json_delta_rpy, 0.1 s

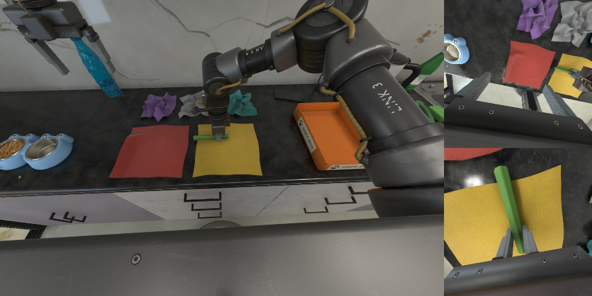R 516 -10 18, 0 0 -100, 100 0 0, 20. L 525 326 315, 0 0 -100, 0 -100 0, 110. Base. Head -3 56. Camera 121 -4 517, 56 -3 -83, -5 -100 0

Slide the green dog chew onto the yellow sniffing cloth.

{"right": {"position": {"x": -1.3, "y": -7.6, "z": 1.2}, "grip": 0.13}}
